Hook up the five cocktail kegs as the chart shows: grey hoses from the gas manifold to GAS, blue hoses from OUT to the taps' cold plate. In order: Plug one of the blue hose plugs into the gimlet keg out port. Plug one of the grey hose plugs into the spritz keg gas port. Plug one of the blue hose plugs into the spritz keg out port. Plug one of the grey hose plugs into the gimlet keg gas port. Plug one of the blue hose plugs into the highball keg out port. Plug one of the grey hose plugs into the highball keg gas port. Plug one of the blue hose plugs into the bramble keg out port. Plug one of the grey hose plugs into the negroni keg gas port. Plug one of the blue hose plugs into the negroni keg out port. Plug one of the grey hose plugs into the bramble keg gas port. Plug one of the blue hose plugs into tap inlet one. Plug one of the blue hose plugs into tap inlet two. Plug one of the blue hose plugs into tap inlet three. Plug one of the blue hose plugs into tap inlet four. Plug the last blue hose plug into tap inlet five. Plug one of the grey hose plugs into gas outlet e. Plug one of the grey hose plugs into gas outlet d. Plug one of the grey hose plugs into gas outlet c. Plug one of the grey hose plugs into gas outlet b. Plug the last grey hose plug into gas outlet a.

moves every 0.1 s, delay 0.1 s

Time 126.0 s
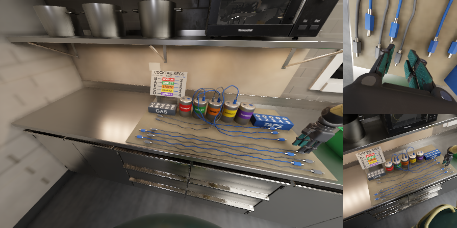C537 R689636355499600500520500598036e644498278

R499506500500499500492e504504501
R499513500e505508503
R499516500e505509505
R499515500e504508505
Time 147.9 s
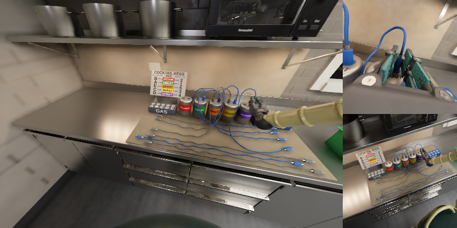C537 R645602425529498596596500471018e655520289

hold
hold
R500504500
R500500500
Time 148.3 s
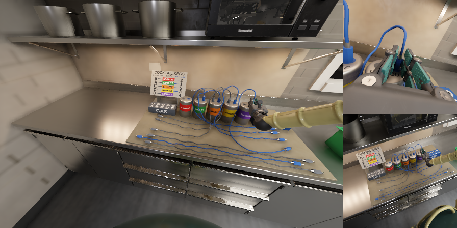C537 R645603425530498596596500470018e655520289

R500498500
R499497500
R500497500
hold
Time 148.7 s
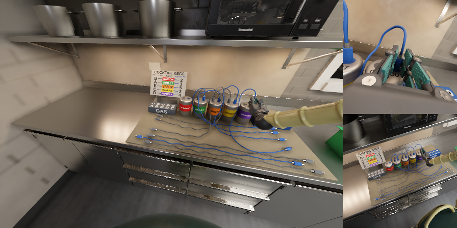C537 R644603424529500596596500471018e655519287

hold
R500497499500500499511
hold
hold
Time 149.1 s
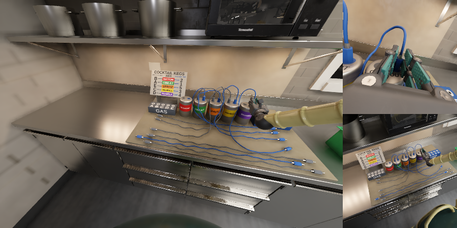C537 R645602424529500596596500471029e655519287

hold
R496498495
R493493484498500499500e499487489
R490486472494500497500e495473479
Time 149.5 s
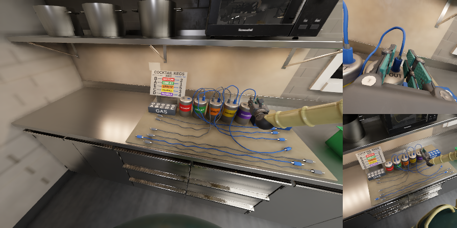C537 R644602423529500596596500471029e655516285

R488480465489499494500e486459472
R488479464485499492500
R490482467483499491500
R493486471482499491500
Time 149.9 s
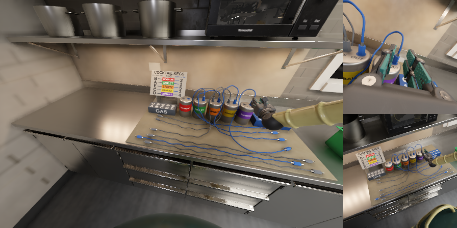C537 R640594409528513595595486473029e647498273

R497489472482499491500e455449483
R498492472482499491500e451452487
R498495472482498491500e449457490
R500499472482498492500e449463492
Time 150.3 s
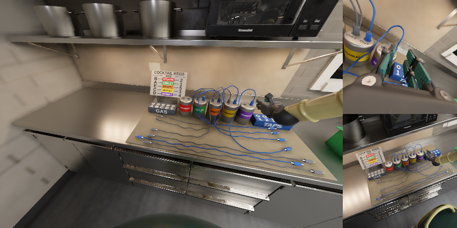C537 R639590396529533590593467482029e629479265

R502501473482498492500e449467495
R503503475482497492500e450472499
R506504476481496492500
R509506476481496493507
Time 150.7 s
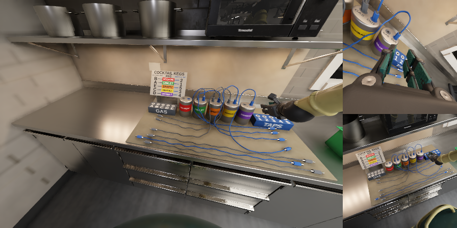C537 R640590385530551581588454496029e610467263

R511507476481496493500
R514508477482495494500
R516507480482494494500
R519507481482494495500
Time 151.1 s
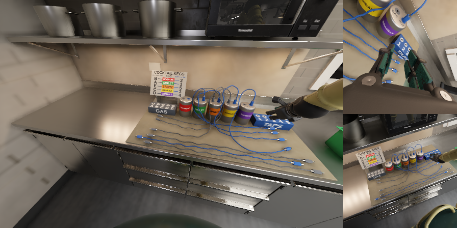C537 R646593375531567567583446515036e598463264

R521508481481493496500
R523508482482492497500
R525509483483490498500
R526510483484489500500
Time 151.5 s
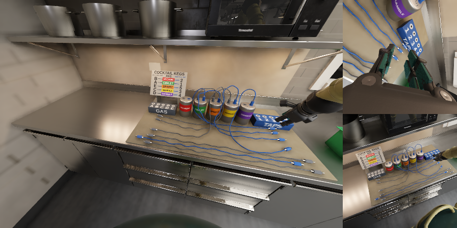C537 R655597367528581551577449538036e598463266

R526510483485489500500
R525511483485488500500e529510495
R523512483486487501500e534512493
R523514482487486502500e535514492
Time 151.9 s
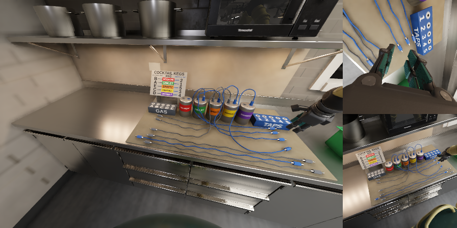C537 R666602360520591536568460562036e611468263

R522516481488485502500
R520518481488485502500
R519519480488485502500
R518522480489485503500
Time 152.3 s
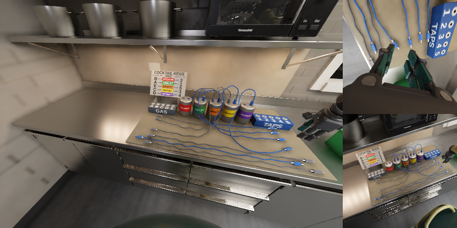C537 R675609352511597522552475582036e625475261

R517525481490485503500
R515529482490485503500
R513532484490486503500e527524506
R509533487492488502500e525524508
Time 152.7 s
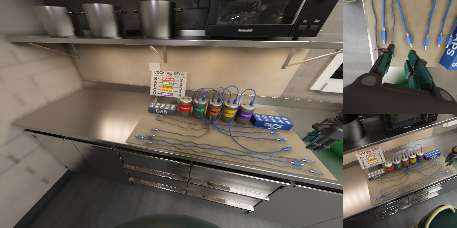C537 R683621344503600509533491594036e638484262

R506531490494491502500
R503525494496494501500
R500519498498496501500
R499512500499498500500
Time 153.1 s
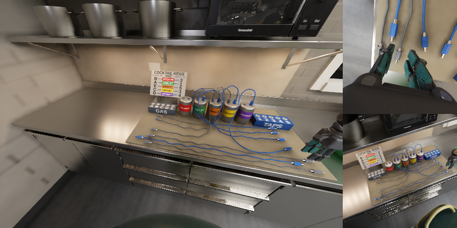C537 R685634340500600500521500598036e644492266

R499504500
hold
R498499500
hold
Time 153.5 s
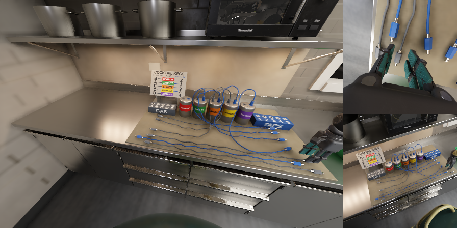C537 R686636340500600500520500598036e644492267

hold
R500506500500500500493
R499513500
R499516500
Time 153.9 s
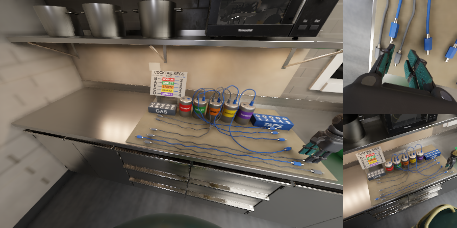C537 R686637340500600500520500598029e645494269

R500514500
R499511500
R499507500e505505500
Re504503498
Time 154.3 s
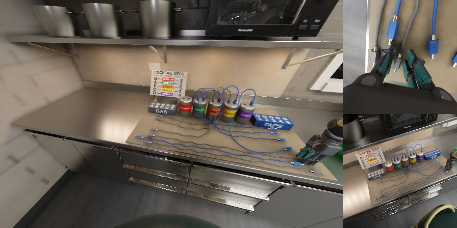C537 R685643341500600500520500598029e647496271

hold
hold
R499499500500500500471
hold
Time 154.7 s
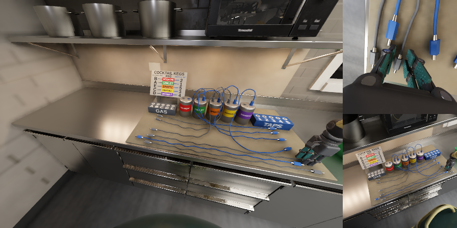C537 R685644340500600500520500598029e647497270

hold
hold
hold
hold
R497488501502502498500
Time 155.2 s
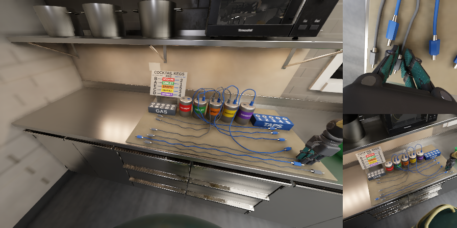C537 R685644340499600500520500598018e647497270

R493475503505504497500
R483464507508507495500
R473461511510510494500
R465462515512511494500
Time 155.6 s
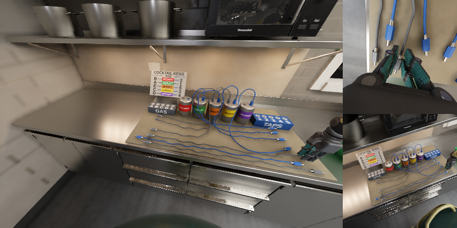C537 R680633343505599509528490596018e634485268

R461467517514511495500
R459471518515510496500e462473494
R459475519515509497500e462476496
R457478520516508499500
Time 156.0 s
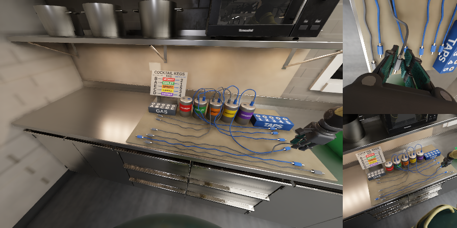C537 R665619350515595528541468586018e617472266

R454479521517507499500
R453479521518506500500
R452480522518505502500
R453482522518503503500
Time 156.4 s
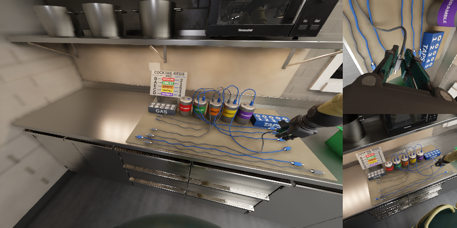C537 R645610359520585549549448570018e603465265

R454484522518502504500
R453484522518502505500e498497494
R452484521518502507500e502499496
R452485521518501508500e508502498
